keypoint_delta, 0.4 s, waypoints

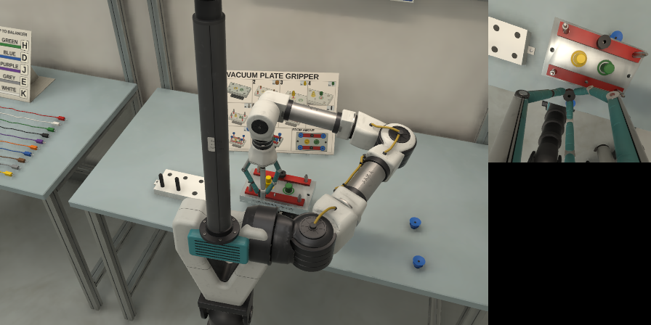R 31 1114 1049, 0 100 0, 87 0 -50, 19, tips 0 -16 198, 13 9 198, -13 8 198. Base. Camera 1246, -2 68 73, 100 2 0

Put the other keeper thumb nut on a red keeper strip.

R538492521512501486491500514t500518494i478484489m524485489 B500500500
